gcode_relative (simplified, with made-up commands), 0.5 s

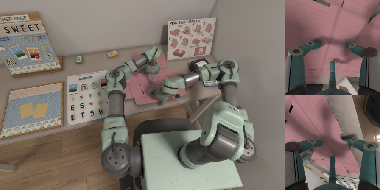R 444 -28 34, 36 6 -93, -62 77 -18, 57, tips 0 -36 138, 32 19 139, -32 18 138. L 619 -6 23, 11 -8 -99, 56 83 -1, 74, tips 0 46 147, 38 -22 144, -40 -23 146. Base. Camera -26 175 822, 52 -11 -85, -10 -99 7

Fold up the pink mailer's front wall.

T1 G91 G1 X23.1 Y3.9 Z29.6 A0.0 B0.0 C0.0 S46.1
T1 M100 (index) -0.4 -0.5 -1.0
T2 G91 G1 X-0.2 Y-0.1 Z-1.4 A0.0 B0.0 C0.0 S78.4
T2 M100 (index) 2.5 -1.5 1.5
